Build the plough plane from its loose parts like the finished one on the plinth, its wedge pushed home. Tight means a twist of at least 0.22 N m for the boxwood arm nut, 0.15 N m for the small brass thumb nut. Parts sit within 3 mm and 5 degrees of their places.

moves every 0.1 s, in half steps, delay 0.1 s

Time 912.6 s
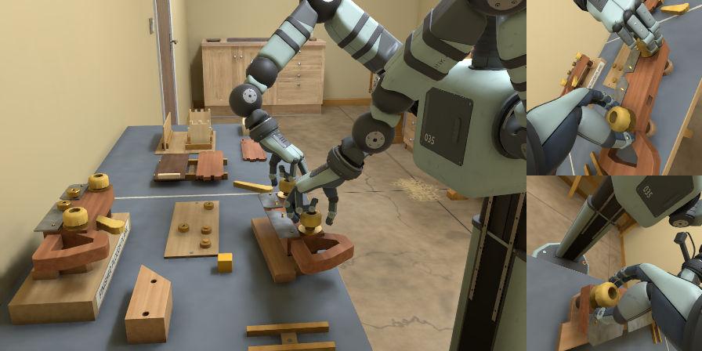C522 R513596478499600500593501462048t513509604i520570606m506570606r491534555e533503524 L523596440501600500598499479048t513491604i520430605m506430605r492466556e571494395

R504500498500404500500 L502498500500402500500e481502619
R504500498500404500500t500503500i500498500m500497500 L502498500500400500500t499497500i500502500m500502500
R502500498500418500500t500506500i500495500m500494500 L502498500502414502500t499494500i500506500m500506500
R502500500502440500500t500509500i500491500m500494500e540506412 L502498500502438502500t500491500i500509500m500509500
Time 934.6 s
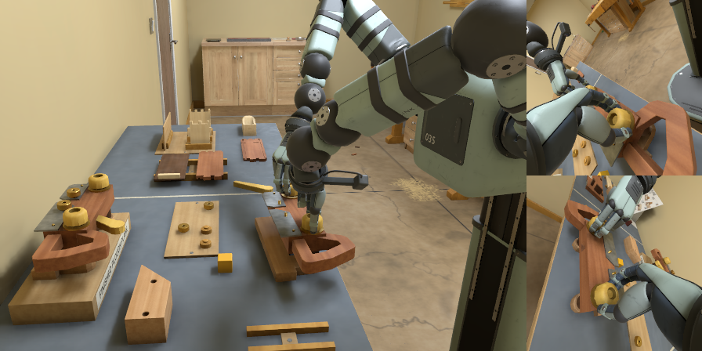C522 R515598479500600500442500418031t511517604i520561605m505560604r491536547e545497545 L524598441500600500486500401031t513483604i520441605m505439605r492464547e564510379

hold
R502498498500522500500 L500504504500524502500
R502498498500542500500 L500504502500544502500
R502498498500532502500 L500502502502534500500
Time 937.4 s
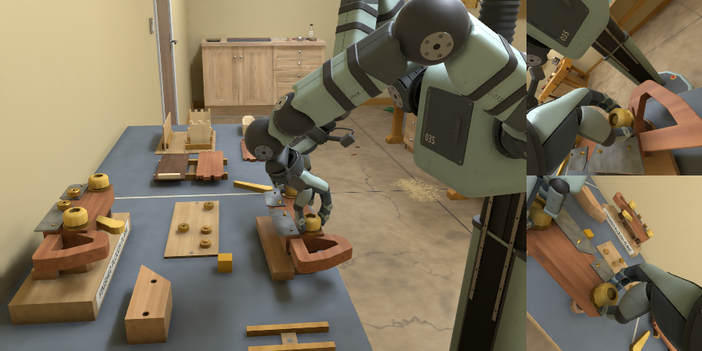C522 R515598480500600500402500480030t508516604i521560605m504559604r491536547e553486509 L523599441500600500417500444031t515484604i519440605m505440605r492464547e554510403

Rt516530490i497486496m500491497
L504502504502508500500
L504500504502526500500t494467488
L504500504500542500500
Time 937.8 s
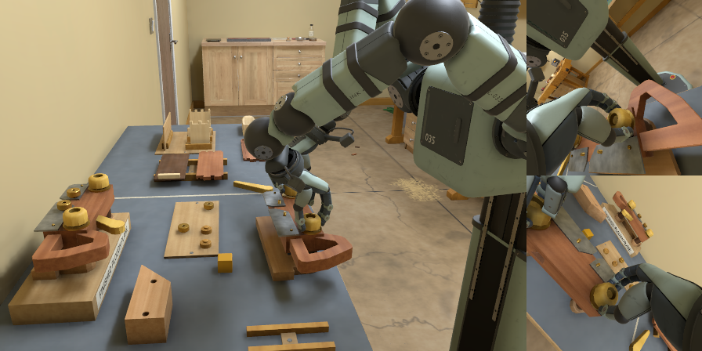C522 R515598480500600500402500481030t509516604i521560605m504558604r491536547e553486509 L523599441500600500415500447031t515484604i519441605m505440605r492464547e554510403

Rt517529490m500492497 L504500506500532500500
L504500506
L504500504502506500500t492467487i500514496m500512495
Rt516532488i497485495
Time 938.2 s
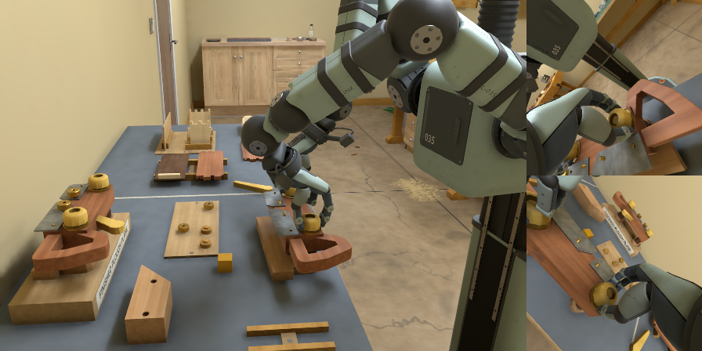C522 R515598480500600500402500481030t510516604i521560605m504558604r491536547e553486509 L523599441500600500408500461031t517484604i519441605m505440605r492464547e553509409

Rt515533487i497484495m501491497
Rt512526492i497488497m500493498 Lt496475492i499510497m500509497
Rt504509499i499496500m500498500 L506500506t496491498i499503499m500503499
R500498494500500500500t500499500i500500501m499500500 Lt500501500i499500500m501500500
R500498494i500501500m500501500 L506500506500502500500i499499500m500499500
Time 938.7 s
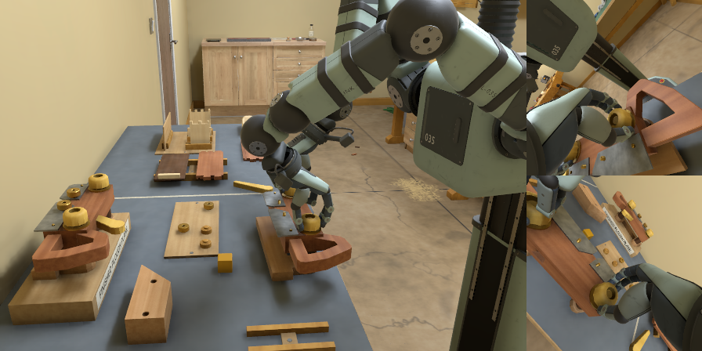C522 R515598480500600500402500481032t510515604i521561605m504558604r491536547e553486509 L523599441500600500408500461032t518485604i521440605m504440605r492464547e553509409

Rt501500500 Lt499500500i500499500m500499500
R502498498502498500500t502500500i500501500m500501500 Lt498499500i500499500m500498500
R502498498t502499500i500503500m500503500 L504498502502500500500t498501500i500497500m500497500
R502498498500498500500t503495500i500507500m501508500r500499502 Lt497504499i500493500m500493500r500501502
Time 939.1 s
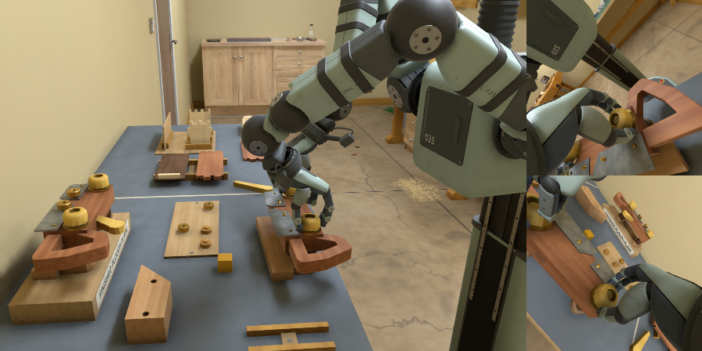C522 R515598480500600500402500480036t509512604i521562605m503560605r491536547e554486509 L523599441500600500408500462037t518488605i520439605m505438605r492464547e553509409

R502496498t503493500i500509500m501511500r500499504 L504498500500498500500t495506499i500491500m500491500r500502505
R502490500t503494500m501508500r500499504 L502490500t494505499m500494500r500502506
R500482502500498500500t501504500i499497500m501498500r500498507 L502480500500498500500t496499500i500499500m501500500r500502505
R490470501500492500500i499497500m501498500r500499505 L502468496500492500500t499496500r500501504
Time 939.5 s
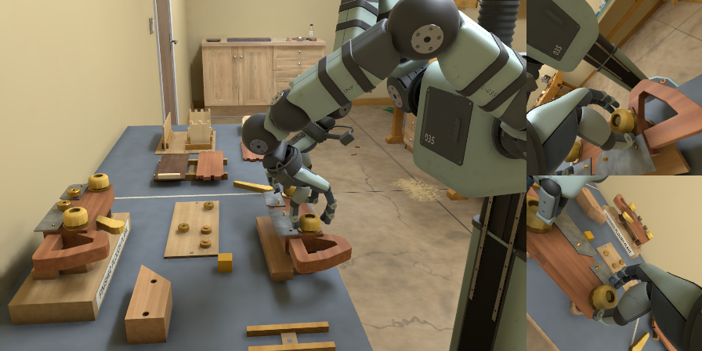C522 R515596479500600500402500479051t513506604i521571605m504570605r491535551e554486509 L523598441500600500408500461051t513494604i520430605m505430605r492466552e553509409

R476464498500486500500t501517499i499493500m500494500r500500502 L505462490500484500500t501496501
R452472495500474500500t500502500i500499500m500499501r500500501 L505466480500466500500
R430486494500464500500t500501500i500499500 L506476468500446500500
R412504492500454500500i500499500m500499500 L505488458500430500500r500500501
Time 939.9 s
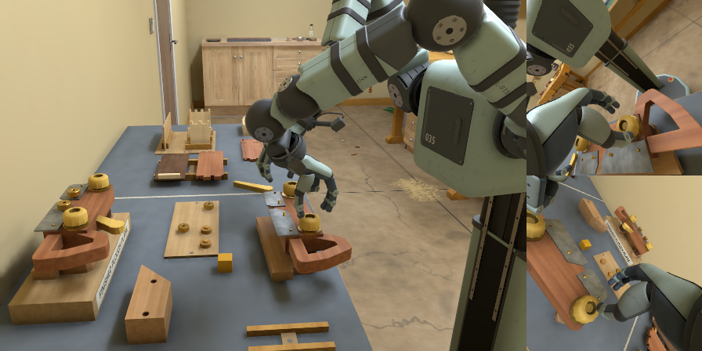C522 R507590479500600500406500465036t513516604i520565605m505565605r491534555e554485521 L524591438500600500417500444045t513490605i520432605m506432605r492467555e557505402

R402518492502448500500 L507496452502420500500e545506393
R398528494502448502500 L509500450502416500500
R400530494500446502500 L511504451500414498500
R402532496500446502500 L511510455500420498500
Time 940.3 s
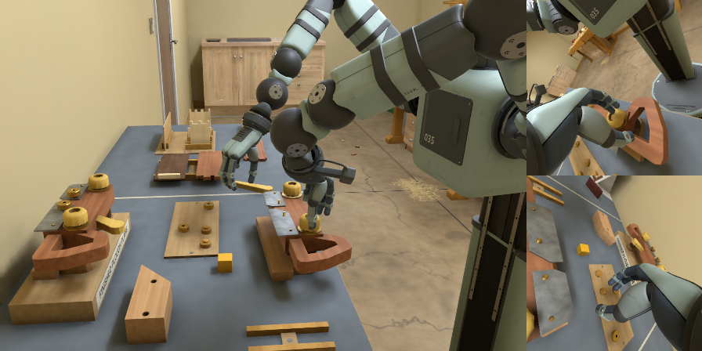C522 R485595477501600501426501433037t513515604i520564605m505564605r491534555e541496532 L524590428500600500463500407045t513489605i520432605m506432605r492467556e567505380

R400532496500446502500 L508518462500428500500
R402534496498450502500 L506524472500446500500
R410532494498454502500 L503526480500464500500
R432528496500464502500 L503520490500482500500
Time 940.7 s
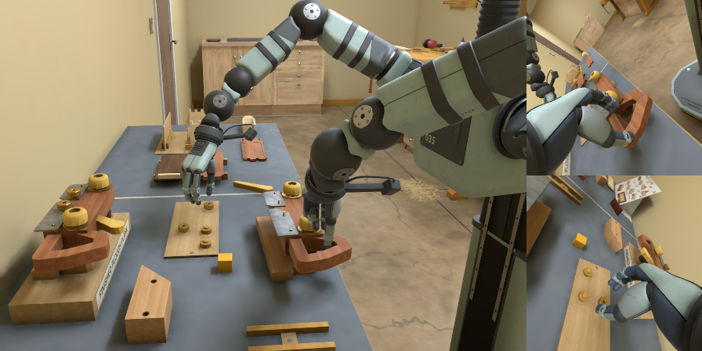C522 R464603477500600500456500410037t513515604i520564605m505564605r491534555e527513530 L526594420500600501510501401045t513490605i520432605m506432605r492467556e578508367

R454522497500476502500 L502510498
R478514501500488502500
R496508502
R502502500500500500500
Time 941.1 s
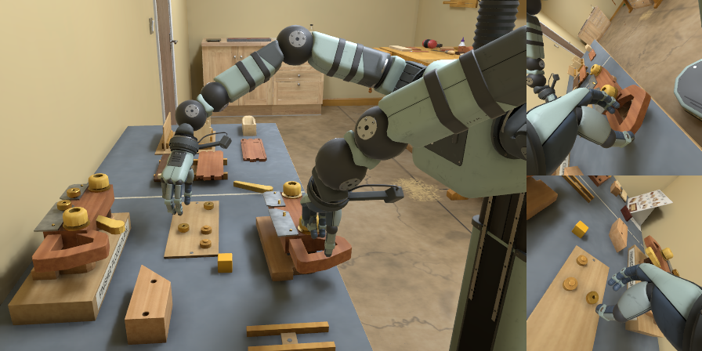C522 R455608476500600501471501404037t513515604i520564605m505564605r491534555e520527525 L525596420500600501515501401045t513489605i520432605m506432605r492467556e579509365

hold
hold
R502498502 L502500500
L502502500
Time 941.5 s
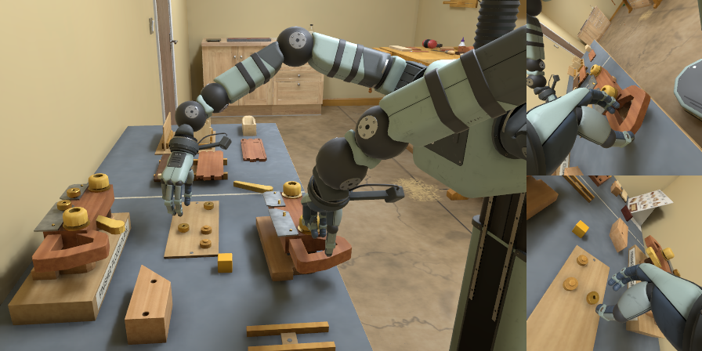C522 R455608476500600501471501404037t513515604i520564605m505564605r491534555e520528524 L525596420500600501515501401045t513490605i520432605m506432605r492467556e579509365

R502506502 L500508500498502500500
R502516498498502500500 L498518502498504500500
R502528498 L498528502500504500500
R502536498 L498534500500504500500t500499500i500502500m500501500
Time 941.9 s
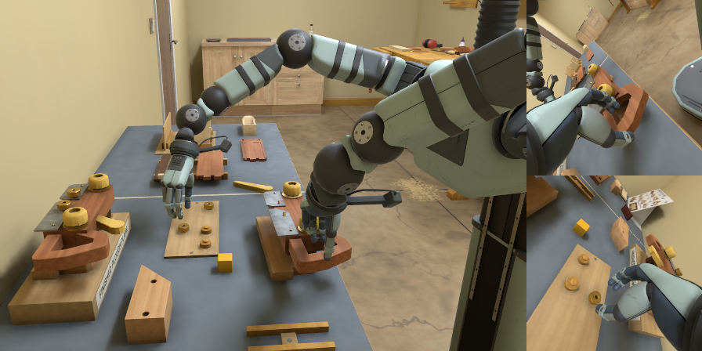C522 R455610476500600500471500404037t513515604i520564605m505564605r491534555e519529524 L525599420500600500513500401045t513489605i520432605m506432605r492467556e577510366

R502536498 L500528500t500495500i500506501m500505501
R502530498t500501500i500498500m500499500 L502518500t500492500i500509501m500508501
R504520500t500505500i500495500m500495500 L504508500t500489500i500510500m500510500
R504512500t500508500i500492500m500492500 L504502500500498502500t500489500m500511500
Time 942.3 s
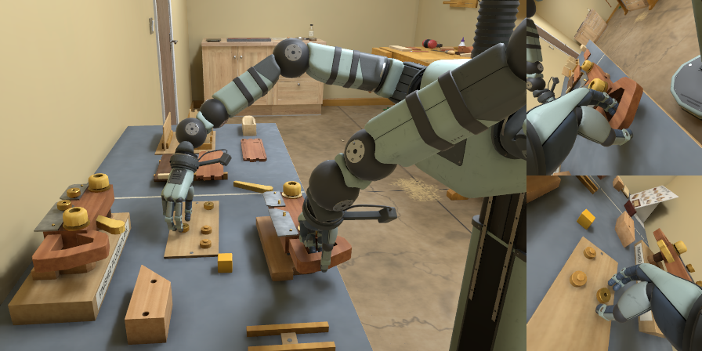C522 R455618475500600500471500404035t513515604i520563605m505564605r491534555e518534523 L525605420500600500512500401033t513484605i520439606m506438606r492467556e574512366

R504506500t499511500i500490500m500490500 Lt500494500i500502500m500506500
Ri500495500m500496500 Lt500496500m500504500
R502498500500498502500t500501500i500497500m500495500 L502500498t500497499i499505499m499503499
Rt501503499i500496499m500498499 Lt501488497i499510498m499507497r500500498
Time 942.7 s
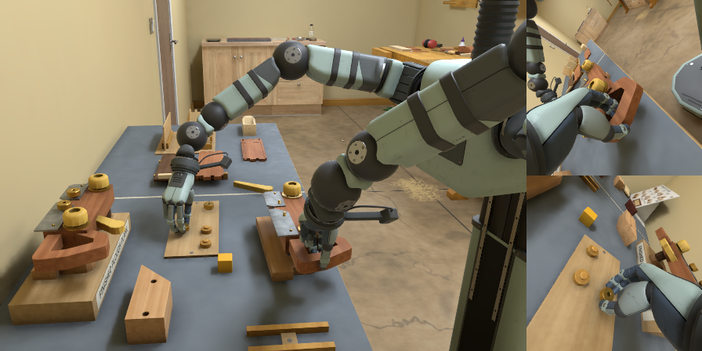C522 R455619475500600500471500404020t512523605i520556606m505555605r491534555e518535523 L525605420500600500513500401022t513477605i520440606m506445606r492467556e574513366

Rt502512497i499492498m500494498r500500498 Lt501481493i498514496m499511495
Rt502521492i498489496m500492496 Lt502479492i498514496m500512495r500500497
Rt502523492i498488496m500491496r500500497 Lt501478492i498514496m500512495
Ri498487496m500491496 Lt501479492r500500498
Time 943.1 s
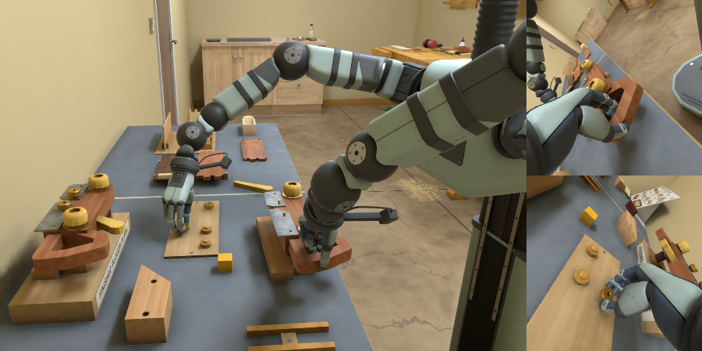C522 R455619476499600500471500404017t512524604i520555605m505553604r491534554e518535523 L524605420500600500513500401018t513475604i520442605m506446605r492467553e574513366

Rr500500498 Lr500500498
R504490500t502515495i499490497m500494498r500500498 Lr500500498
R504478500r500500498
R506462500500496500500t503515495r500500498 Lr500500498
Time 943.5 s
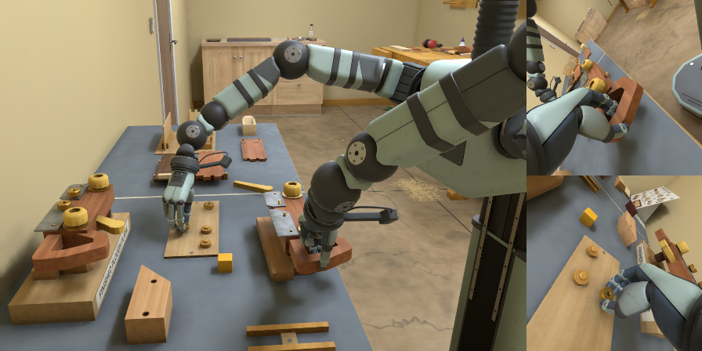C522 R455618475499600500471500404017t512524604i520555606m505553605r491534551e518535523 L524605420500600500513500401018t513475604i519443605m506446605r492466551e574513366

R510452501500490500500r500501498
R522446497500476500500
R538448496500458500500 Lr500499498
R554456495500438500500r500501498
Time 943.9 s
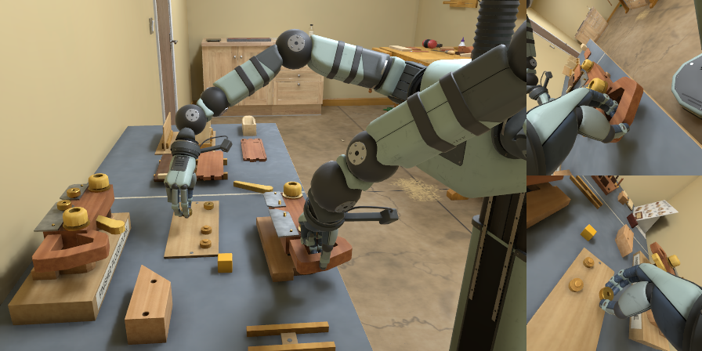C522 R458608475500600500484500401017t512524604i521555606m505553605r491535549e519529524 L525605420500600500513500401018t513476604i519443605m506447605r492466549e574513366

R565462492500422500500t503517495i498489497
R571466492502414500500t503519494i498488496m500493497
R573468493502412500500t503521493i497487496m500492497r500501499 Lt500478492i499512497r500499499
R575470491500412500500t503522492i497486495m499491496
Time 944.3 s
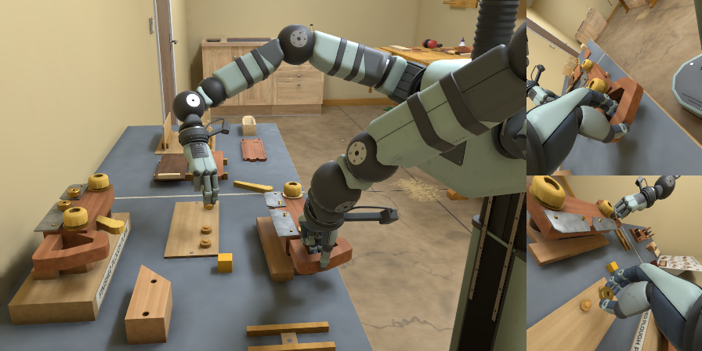C522 R472600473499600500541500409017t513524604i521555606m505553605r491535547e520526522 L525605420500600500513500401018t513476604i519443605m506447605r492465547e574513366

R575470491500412500500
R573472493500414500500
R571474492502416498500
R571476492502416498500
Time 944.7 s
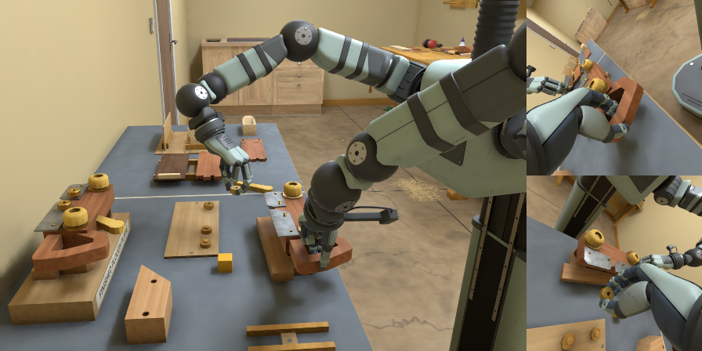C522 R487594471499600499588500452016t513524604i520555606m504553604r491536546e521524515 L525605420500600500513500401018t513476604i519443606m506447605r492465547e574513366

R571480492500418500500e521470445
R569484492500420500500 Le496508498
R567490492500424500500
R554500495500436500500
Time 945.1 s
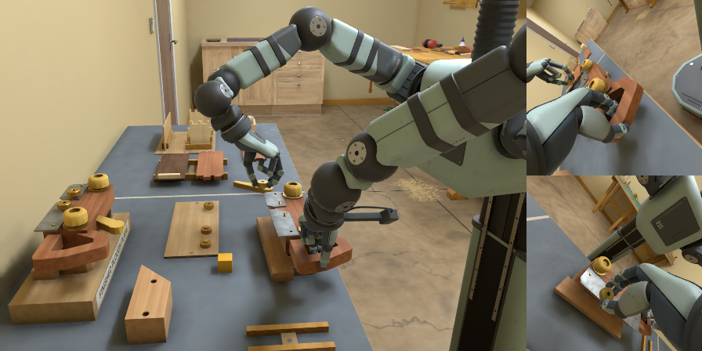C522 R501590469499600499599501512016t513524604i520555606m504553604r491536546e526516503 L525605420500600500513500401018t513476604i519443606m506447605r492465547e574513366

R540508499502452500500
R526512500500472498500
R514512501500488498500
R506508502500496500500
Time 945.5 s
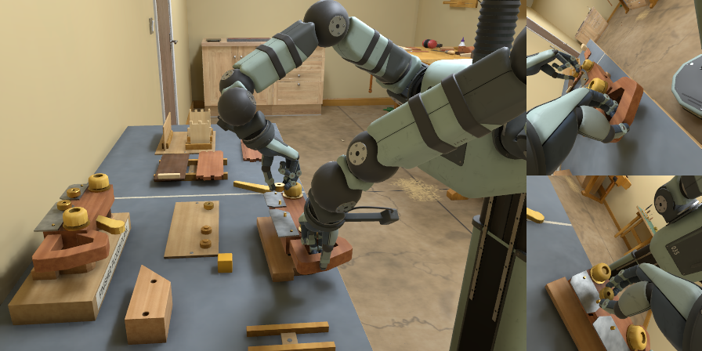C522 R508592468500600500591500542016t513524604i520555606m504553604r491536546e532513491 L525605419500600500513500401018t513476604i519443606m506447605r492465547e574513365

hold
hold
Rm501492497
hold
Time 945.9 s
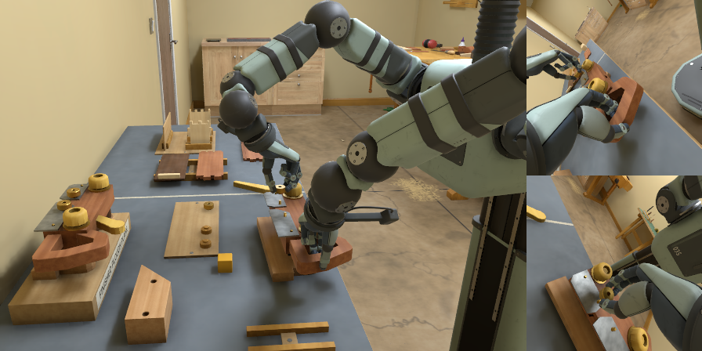C522 R508593468500600500590500543016t513524604i520555606m504553604r491536546e533513489 L525605419500600500513500401018t513476604i519443606m506447605r492465547e574513365

hold
hold
Lt499478492i500512496r500499500
R502500504
R502500506
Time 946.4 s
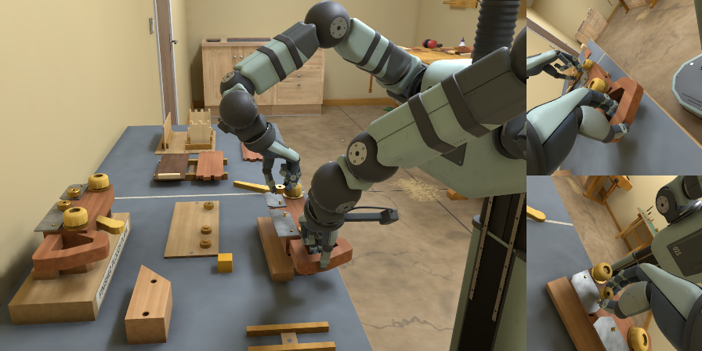C522 R508593468500600500591500542016t513524604i520555606m505553605r491536546e533513489 L525605419500600500513500401018t513476604i520443606m506447605r492464547e574513365

hold
hold
R504500502
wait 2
R504502500
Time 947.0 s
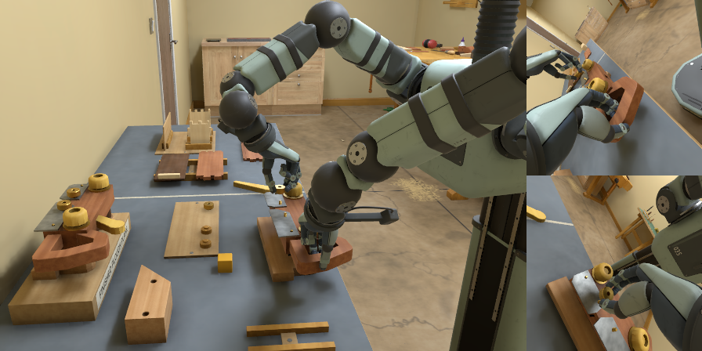C522 R508593468500600500591500542016t513524604i520555606m505553605r491536546e533513489 L525605419500600500513500401018t513476604i521443605m506447605r492464547e574513365

R504506496
R505512490
R507516490
R504516494
